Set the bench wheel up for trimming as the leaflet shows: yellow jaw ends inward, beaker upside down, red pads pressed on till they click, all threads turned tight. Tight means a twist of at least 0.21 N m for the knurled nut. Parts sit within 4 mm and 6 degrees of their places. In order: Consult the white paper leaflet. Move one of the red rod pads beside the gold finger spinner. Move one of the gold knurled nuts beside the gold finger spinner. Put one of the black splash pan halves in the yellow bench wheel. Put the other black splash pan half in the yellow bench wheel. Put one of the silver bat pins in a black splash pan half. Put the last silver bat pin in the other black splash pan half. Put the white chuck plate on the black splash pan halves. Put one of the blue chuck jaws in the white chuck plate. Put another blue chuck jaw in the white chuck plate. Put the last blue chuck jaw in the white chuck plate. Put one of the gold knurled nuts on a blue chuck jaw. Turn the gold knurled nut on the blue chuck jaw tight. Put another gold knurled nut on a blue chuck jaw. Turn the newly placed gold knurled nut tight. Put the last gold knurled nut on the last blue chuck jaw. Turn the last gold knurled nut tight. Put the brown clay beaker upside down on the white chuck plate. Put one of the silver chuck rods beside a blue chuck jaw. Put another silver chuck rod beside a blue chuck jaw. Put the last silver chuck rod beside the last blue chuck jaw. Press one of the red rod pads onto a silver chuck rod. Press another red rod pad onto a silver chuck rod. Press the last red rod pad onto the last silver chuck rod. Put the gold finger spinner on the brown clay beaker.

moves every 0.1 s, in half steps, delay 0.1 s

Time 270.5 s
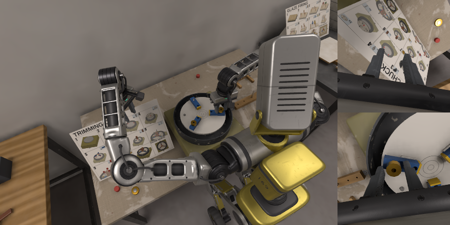C552 R540677380500600500414500449037e601628419 L439642355500600500453500412037e452620291

R500502498500388498500e491526507
R500500498500388500500
R500500500502388500500
R500500502500406500500
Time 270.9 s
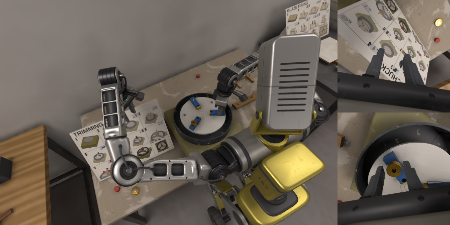C552 R540677380500600500479500402037e599634420 L439642355500600500453500412037e452620291

R500500500500448500500
hold
R500500500500498500500
hold
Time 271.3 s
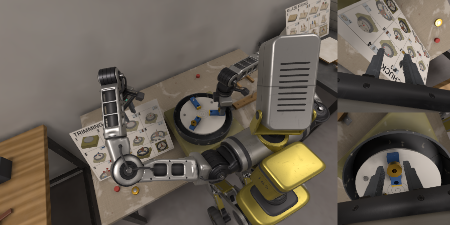C552 R540677380500600500503500400037e599636420 L439642355500600500453500412037e452620291

hold
R500500498500510500500
R502500498502518500463
R502500498502514500500
R500500498500506500500
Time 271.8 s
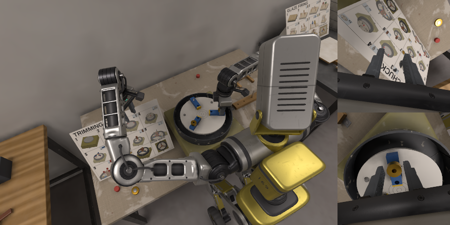C552 R540677380500600500495500400027e599635420 L439642355500600500453500412037e452620291

hold
R500500500500508500500
R500500500500546500500e506484497
R500500500500586500500
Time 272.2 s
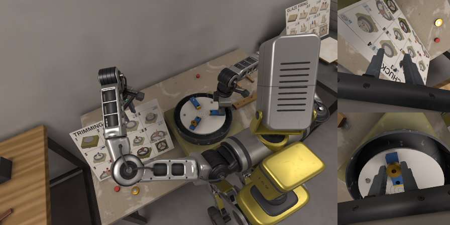C552 R540677380500600500488500401027e599634420 L439642355500600500453500412037e452620291

R500500500500606500500
R500500500500610500500e509472493
R500500500500612500500
R500500500500612500500
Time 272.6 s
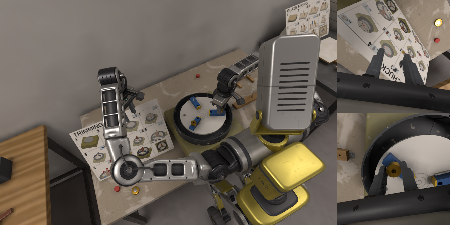C552 R540677380500600500422500437027e601628418 L439642355500600500453500412037e452620291

R500500500500612500500e511470493
R500500500500612500500
R500500500500612502500
R500500502500612502500e510468487
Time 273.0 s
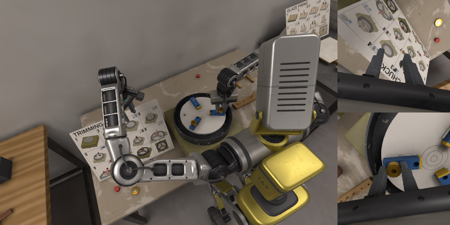C552 R540677380500600500401500515027e602622416 L439642355500600500453500412037e452620291

R500500502500612500500
R500500502500612500500
R500500500500610500500e508464481
R500500500500610500500
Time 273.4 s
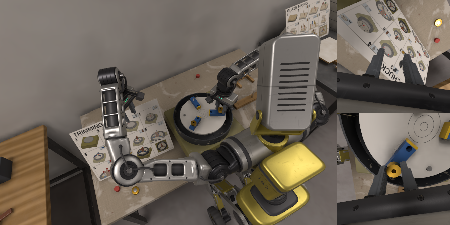C552 R540677380500600500443500582027e604615413 L439642355500600500453500412037e452620291

R500500500500612500500
R500500500500612500500
R500500500500612500500e504460471
R500500500500612500500
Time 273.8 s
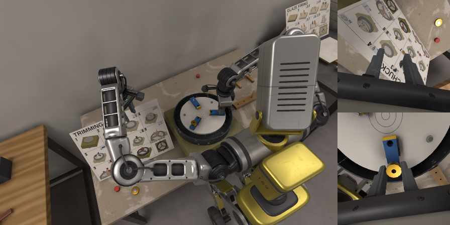C552 R540677380500600500521500598027e605607408 L439642355500600500453500412037e452620291

R500500500502612500500
R500500500500610500500
R500500500500610500500
R500500500502612500500e497460456
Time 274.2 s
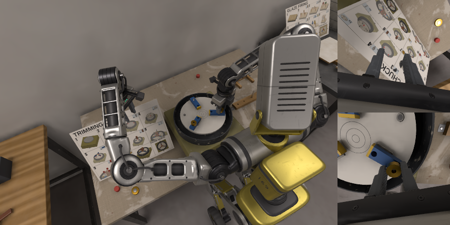C552 R540677380500600500586500551027e605600401 L439642355500600500453500412037e452620291

R500500500500612500500
R500502500500610500500
R500500500500610500500
R500500500500604500510e491466445
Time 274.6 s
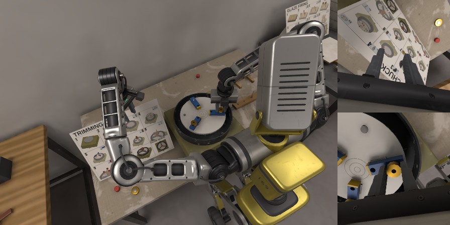C552 R540677380500600500596500472027e605592392 L439642355500600500453500412037e452620291

R498500500500566500500
R500500500500524500500
R500500502500504500500
R500500502500492500500
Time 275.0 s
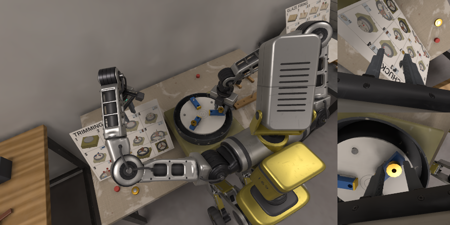C552 R540677380500600500577500437037e604589386 L439642355500600500453500412037e452620291

R500500500500454500500
R500500500500412500500
R500500500500392500500
R500500500502388500500
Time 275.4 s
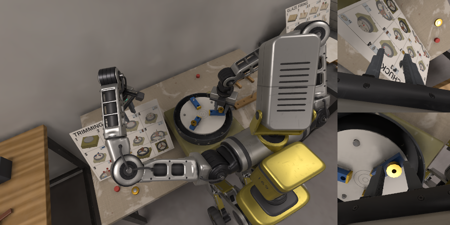C552 R540677380500600500597500475037e605594394 L439642355500600500453500412037e452620291

R500500500502388500500
R500500500500390500500
R500500500500390500500
R500500500500388500500
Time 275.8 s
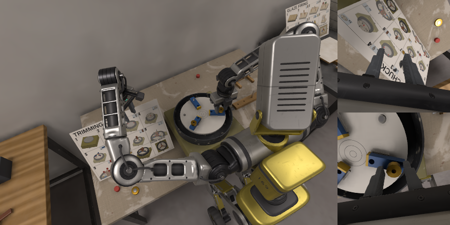C552 R540677380500600500585500553037e606602403 L439642355500600500453500412037e452620291

R500502500500388500500e498534529
R500502500500390500500
R500500500500390500500
R500500500500388500500
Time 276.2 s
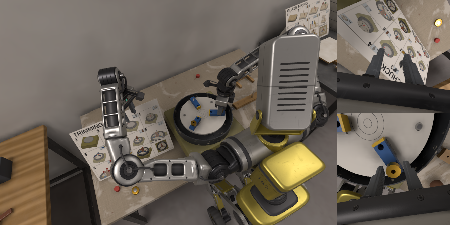C552 R540677380499600500519500598037e605610410 L439642355500600500453500412037e452620291

R500500500500388500500
R500500500500388500500e492530517
R500500500500388500500
R500500500502388500500
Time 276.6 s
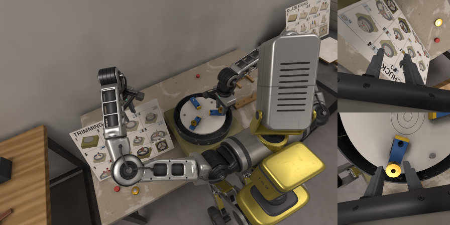C552 R540677380499600500441500580037e604617414 L439642355500600500453500412037e452620291

R500502500502390500500
R500500498500390498500
R500500498500388498500e491528511
R500500500500388500500
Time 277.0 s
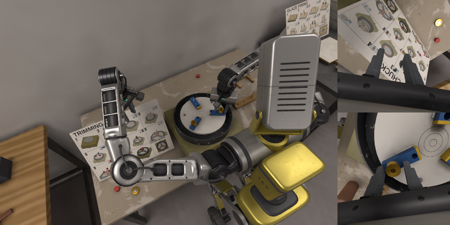C552 R540677380500600500401500512037e602624417 L439642355500600500453500412037e452620291

R500500500500388500500
R500500500500388500500
R500500500500388500500e493524505
R500502500500388500500
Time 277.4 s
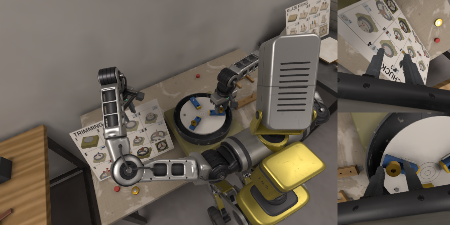C552 R540677380500600500424500435037e600630419 L439642355500600500453500412037e452620291

R500500500500388500500
R500500500500396500500
R500500500502434500500
hold
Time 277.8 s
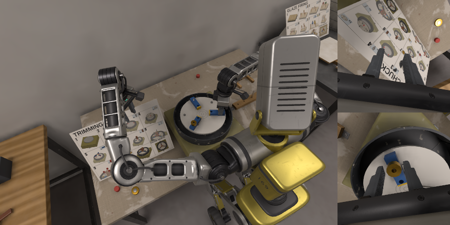C552 R540677380500600500490500400037e599635420 L439642355500600500453500412037e452620291

hold
hold
R500500500500492500500
R502500498500484498463
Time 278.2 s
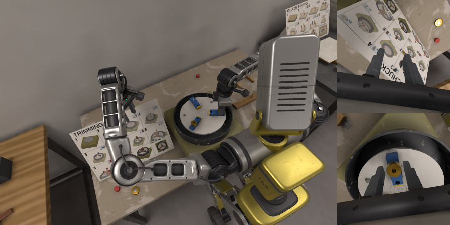C552 R540677380500600500495500400037e599636420 L439642355500600500453500412037e452620291

R502500498498488498500
hold
R500500500500500500500
R500500500500508500500
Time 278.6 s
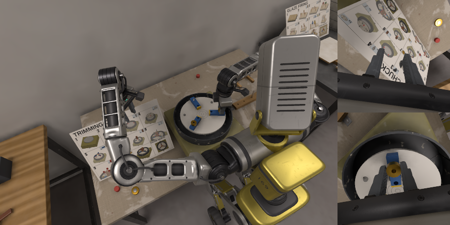C552 R540677380501600500502500400026e598636420 L439642355500600500453500412037e452620291

R500500500500544500500e506482497
R500500500500584500500
R500500500500606500500
R500500500500610500500
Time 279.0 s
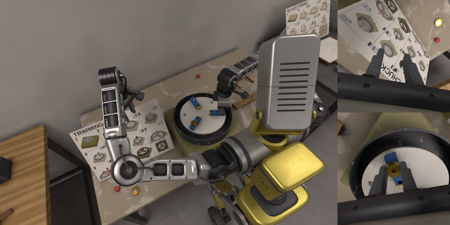C552 R540677380501600500462500408025e600632420 L439642355500600500453500412037e452620291

R500500500500610500500
R500500500500610500500e511468493
R500500500500610500500
R500500500500610500500
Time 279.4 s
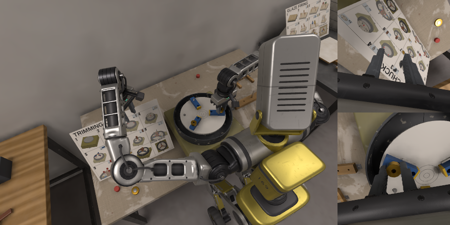C552 R540677380500600499407500464025e602626418 L439642355500600500453500412037e452620291

R500500500500610500500
R500500500500610500500e508468487
R500500500500610500500
R500500500500610500500
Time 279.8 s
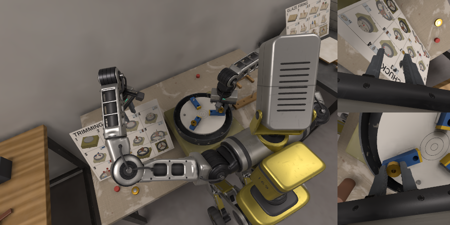C552 R540677380500600499410500543025e603620415 L439642355500600500453500412037e452620291

R500500502500608500500
R500500502500608500500e505462479
R500500502500610500500
R500500500500610500500
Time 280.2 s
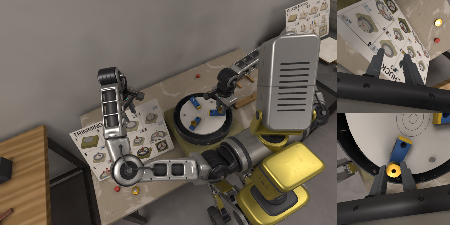C552 R540677380499600500468500595025e605612412 L439642355500600500453500412037e452620291

R500500500500610500500
R500500500500610500500
R500500502500610500500e502460468
R500500502500610500500
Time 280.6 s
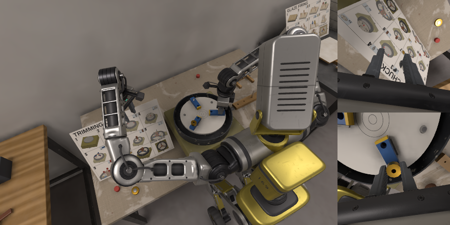C552 R540678380499600500546500589025e605605406 L439642355500600500453500412037e452620291

R500500500500610500500
R500500500500610500500
R500500500500610500500
R500500500500610500500
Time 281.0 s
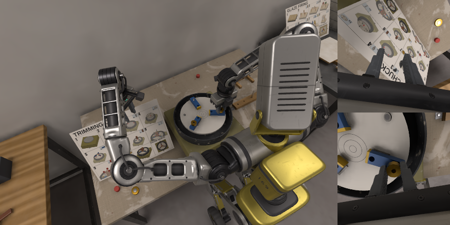C552 R540678380500600500596500528025e605598399 L439642355500600500453500412037e452620291

R500500500500608500500e494464450
R500500500500602500512
R498500502500566500500
R498500502
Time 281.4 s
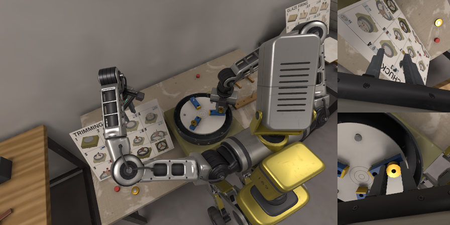C552 R540678380500600500589500454037e604591390 L439642355500600500453500412037e452620291

hold
R500500500500492500500
R500500500500454500500
R500500500500412500500
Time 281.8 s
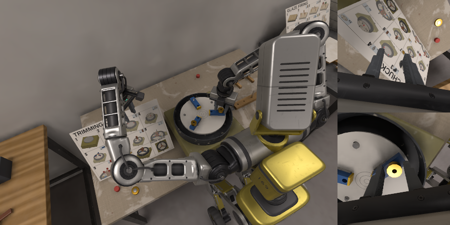C552 R540678380500600500590500456037e604592392 L439642355500600500453500412037e452620291

R500500500500392500500
R500500500500388500500
R500500500500388500500
R500502500500388500500
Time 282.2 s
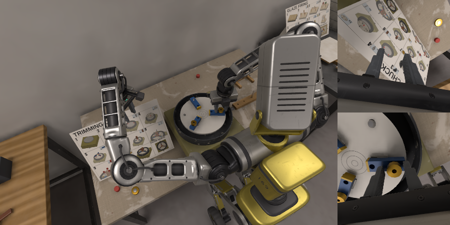C552 R540678380500600500595500532037e605600402 L439642355500600500453500412037e452620291

R500502500500390500500e500532530
R500500500500390500500
R500500498500388500500
R500500500500388500500
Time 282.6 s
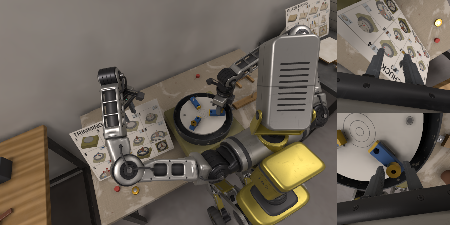C552 R540678380500600500541500591037e605608408 L439642355500600500453500412037e452620291

R500500500500388500500
R500500500500390500500e497532521
R500500500500390500500
R500500500500388500500
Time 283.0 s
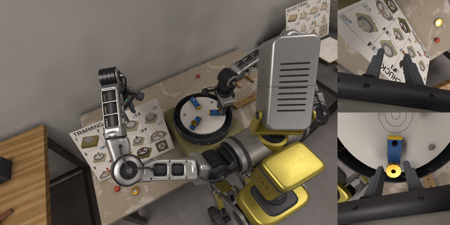C552 R540678380500600500462500592037e604616413 L439642355500600500453500412037e452620291

R500502500500388500500
R500502500500388500500e494528513
R500500500500388500500
R500498500500388500500
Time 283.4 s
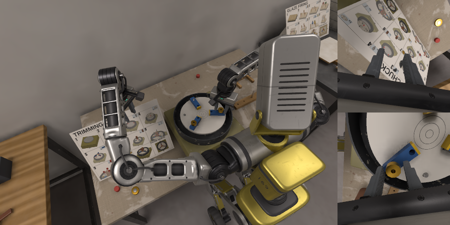C552 R540678380500600500406500534037e603623417 L439642355500600500453500412037e452620291

R500500500500390500500
R500502500500390500500
R500502500502388500500e491524507
R500500500502388500500
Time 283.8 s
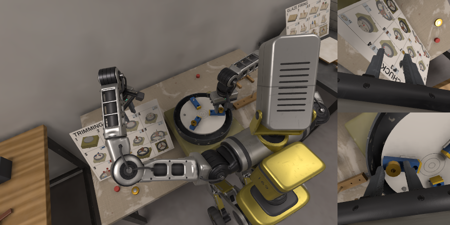C552 R540678380500600499411499455037e601629419 L439642355500600500453500412037e452620291

R500500498500388500500
R500500498500388498500
R500500500500388500500e492522503
R500500500500396500500
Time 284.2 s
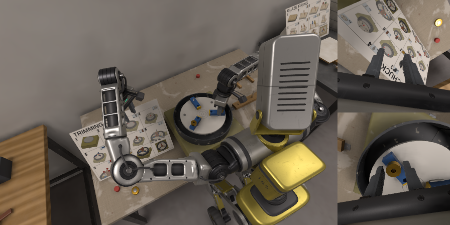C552 R540678380500600500472500404037e599635420 L439642355500600500453500412037e452620291

R500500502500434500500
hold
R500500500502496500500
hold
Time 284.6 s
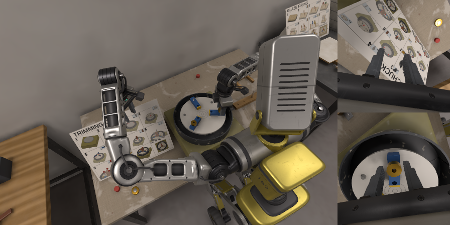C552 R540678380500600500512500401037e598637420 L439642355500600500453500412037e452620291

R500500500500498500500
R502500500500480500500
R502500498500466500463
R502500498500474500500
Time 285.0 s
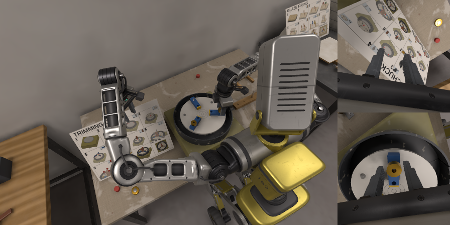C552 R540678380500600500521500402036e598637420 L439642355500600500453500412037e452620291

R500500500500490500500
hold
R500500500500506500500
R500500500500546500500
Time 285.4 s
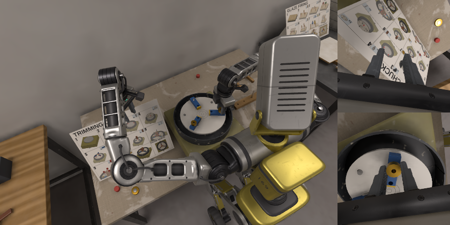C552 R540678380500600500529500404026e598638420 L439642355500600500453500412037e452620291

R500500500500588500500
R500500500500610500500e510474497
R500500500500614500500
R500500500500614500500
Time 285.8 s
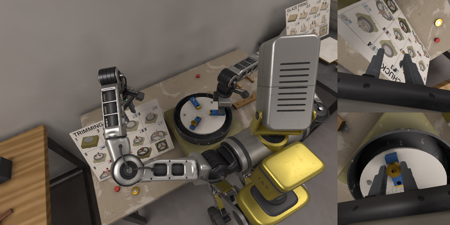C552 R540678380500600500466500406026e599633420 L439642355500600500453500412037e452620291

R500500500500612500500e509470493
R500500500500612500500
R500500500500614500500
R500500500500614500500e509468491
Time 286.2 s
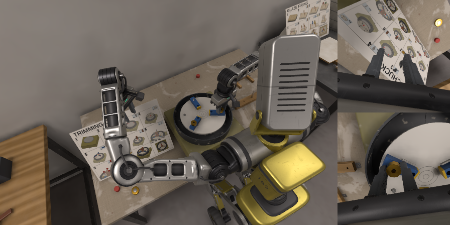C552 R540678380500600500408500461026e601627418 L439642355500600500453500412037e452620291

R500500500500614500500
R500500500500614500500
R500500500500614500500
R500500500500612500500e510464483
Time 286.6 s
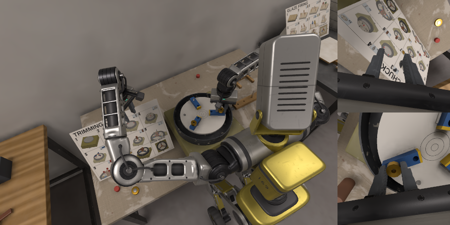C552 R540678380500600499409500543026e603621416 L439642355500600500453500412037e452620291

R500500500500612500500
R500500500500614500500
R500500500500614500500
R500500500500614500500
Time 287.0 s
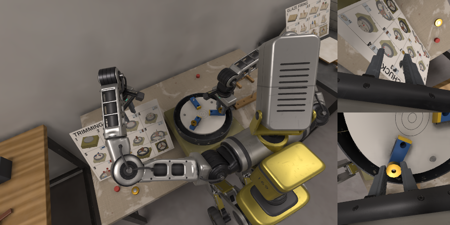C552 R540678380500600499471501596026e604613412 L439642355500600500453500412037e452620291

R500500500500612500500e505460473
R500500500500612500500
R500500500500614500500
R500500500500614500500
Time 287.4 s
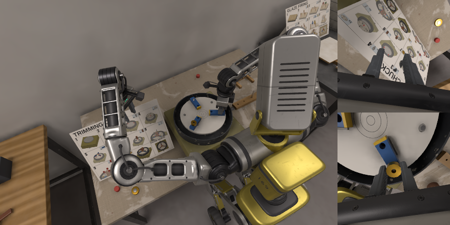C552 R540678380500600500551500586026e605605406 L439642355500600500453500412037e452620291

R500500500500614500500
R500500500500612500500e497460460
R500500500500612500500
R500500500500614500500
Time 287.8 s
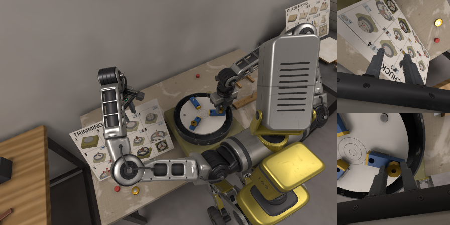C552 R540678380499600500598501521026e605597399 L439642355500600500453500412037e452620291

R500500500500606500511
R500500500500566498500
R500500500502518498500
R500500502500458500500
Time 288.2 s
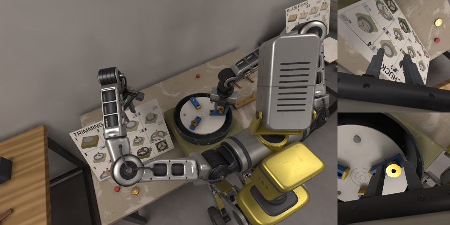C552 R540678380500600500592500461037e604593393 L439642355500600500453500412037e452620291

R500500500500412500500
R500500500500392500500
R498500500500388500500e503534538
R500500500500388500500
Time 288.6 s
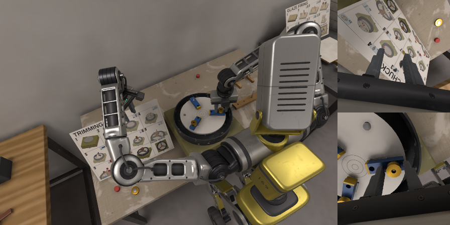C552 R540678380500600500598500522037e605600401 L439642355500600500453500412037e452620291

R500500500500388500500
R500500500500388500500
R500502500500390500500
R500500500500390500500e497532525
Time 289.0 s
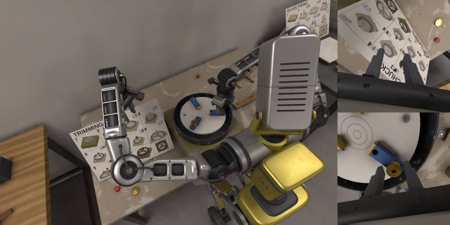C552 R540678380500600500550500587037e605608408 L439642355500600500453500412037e452620291

R500500500500388500500
R500500500500388500500
R500502500500388500500
R500500500500388500500e494532517
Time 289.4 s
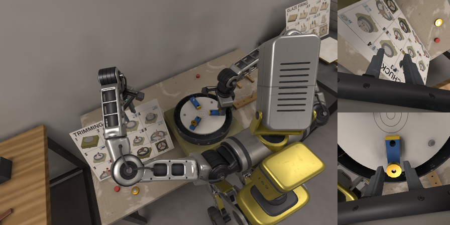C552 R540678380500600500471500596037e604616413 L439642355500600500453500412037e452620291

R500500500500388500500
R498500500500390500500
R500500500500390500500
R500500500500388500500e493526511
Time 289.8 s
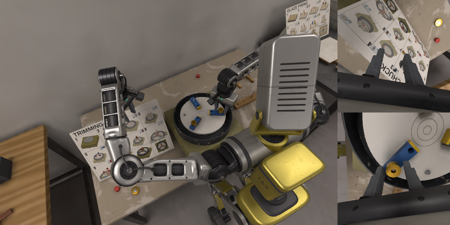C552 R540678380500600500410500544037e602623417 L439642355500600500453500412037e452620291

R500500500500388498500
R500500500500388498500
R500502500500388500500
R500502500500388500500
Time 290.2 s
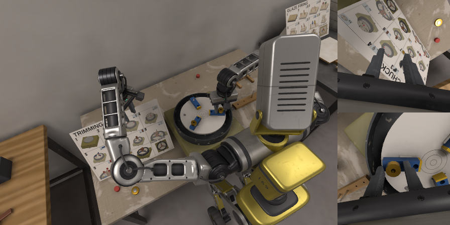C552 R540678380500600500407500464037e601629419 L439642355500600500453500412037e452620291

R500500500500388500500e493522505
R500500500500390500500
R500500500500390500500
R500500500500388500500
